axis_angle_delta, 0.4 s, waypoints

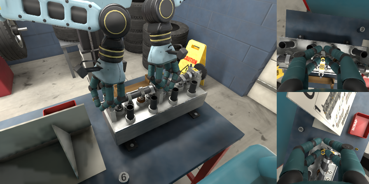R 484 -133 193, 9 -27 -96, -95 -31 0, 3, tips 19 -10 129, 19 9 129, -19 13 130, -19 -12 131. L 492 68 192, 29 3 -96, 12 -99 0, 4, tips 19 10 131, 19 -10 131, -19 -12 132, -19 13 132. Base. Camera 800 -191 509, -66 35 -66, 47 89 0

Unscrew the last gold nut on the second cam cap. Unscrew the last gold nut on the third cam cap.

right position: 1.0 1.2 0.0; rotation: 0.00 0.00 1.00 59.2; gripper: 0.0; thumb: 0.0 1.2 -0.5; index: 0.0 -1.7 -0.9; middle: 0.0 -2.3 -1.1; ring: 0.0 2.4 -1.2
left position: -0.9 1.2 0.0; rotation: 0.01 0.00 1.00 58.7; gripper: 0.4; thumb: 0.0 0.0 0.0; index: 0.0 0.0 0.0; middle: 0.0 1.1 -0.5; ring: 0.0 -1.1 -0.5
base: 0.0 0.0 0.0
